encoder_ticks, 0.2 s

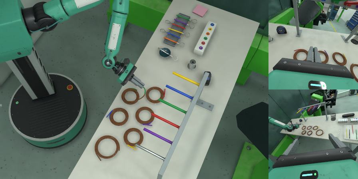R joints 56 24 -26 115 -96 80 4, 549 -27 1291, 20 88 -44, 93 -31 -20, 110. L joints -1 105 -44 127 -6 -66 -51, 447 622 1016, 68 60 -41, 66 -75 -1, 4. Torso joints 718. Camera 1164 370 2454, -44 13 -89, 31 95 -1
2690,2320,1756,3357,960,2962,2099,110,2038,3243,1545,3494,1983,1298,1471,4,718

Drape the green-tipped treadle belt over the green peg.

2690,2320,1756,3357,960,2962,2099,110,2058,3223,1603,3469,1985,1266,1423,0,718
